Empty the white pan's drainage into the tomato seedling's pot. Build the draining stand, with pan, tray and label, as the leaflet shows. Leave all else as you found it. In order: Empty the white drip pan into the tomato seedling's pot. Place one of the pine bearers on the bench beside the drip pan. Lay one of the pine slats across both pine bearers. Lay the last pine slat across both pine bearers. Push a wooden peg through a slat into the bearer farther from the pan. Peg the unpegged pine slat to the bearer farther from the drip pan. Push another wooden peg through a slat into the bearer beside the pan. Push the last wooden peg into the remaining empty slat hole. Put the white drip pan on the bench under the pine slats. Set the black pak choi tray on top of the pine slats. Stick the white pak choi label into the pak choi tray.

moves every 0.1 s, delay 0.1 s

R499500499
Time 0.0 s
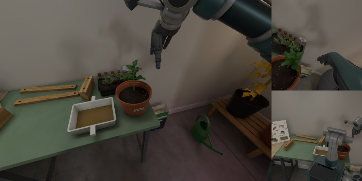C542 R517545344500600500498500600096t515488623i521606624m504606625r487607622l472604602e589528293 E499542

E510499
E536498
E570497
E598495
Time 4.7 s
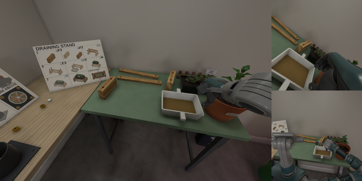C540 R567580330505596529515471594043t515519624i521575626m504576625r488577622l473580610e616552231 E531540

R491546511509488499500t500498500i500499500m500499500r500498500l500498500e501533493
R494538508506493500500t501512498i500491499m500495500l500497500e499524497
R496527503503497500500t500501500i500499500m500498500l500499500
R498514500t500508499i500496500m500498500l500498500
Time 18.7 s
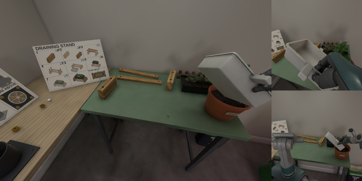C540 R589552313430571508514503599000t515541624i522553626m505551623r488548622l473549609e618550209 E531540

R484512492510499482500
R485513493510500483500
R486514492510500483500
R484514490509500482500
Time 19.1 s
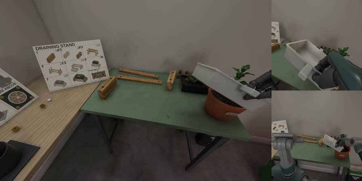C540 R584557310449584518512486598000t515541624i521554626m505551623r487548622l473549609e618551202 E531540

R475511482508500481500
R465505476507500481500
R462501487506500482500
R465499509506500483500e502488524
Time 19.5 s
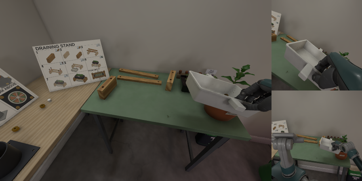C540 R576563304473592529507472596000t515541624i521553626m505551624r487548622l473549609e617552194 E531540

R473500535505500485500e503484547
R482502549504501488500r501496498e501486556
R489515547503501491500
R492529536503501493500
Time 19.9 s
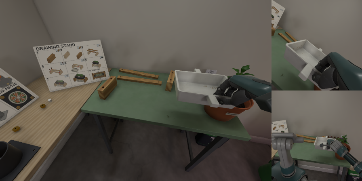C540 R566564314493593535501465594000t515541624i521553626m505551624r487548622l473549609e618546211 E531540

R496542519
R498549507501500498500
R499553499e503525496
R499553499e502526497
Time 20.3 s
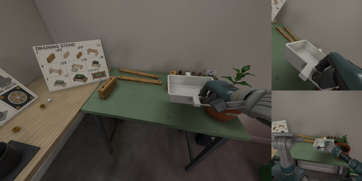C540 R564579324499593537499463593000t515541624i521553626m505551624r487548622l473549609e618552221 E531540

R499551499501500500500
R499548499
R499540499
R499529499e498514500
